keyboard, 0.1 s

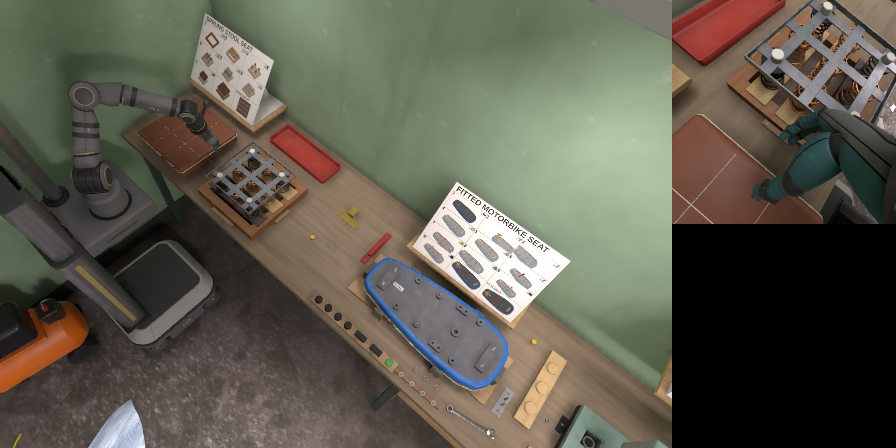R -414 1339 1149, -27 80 53, 66 56 -50, 61, tips 13 4 106, 18 76 106, 4 80 105. Base. Camera 1515, 6 86 50, 100 -7 0

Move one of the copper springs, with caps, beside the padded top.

> d11 s9 k2 q3 l2 x5
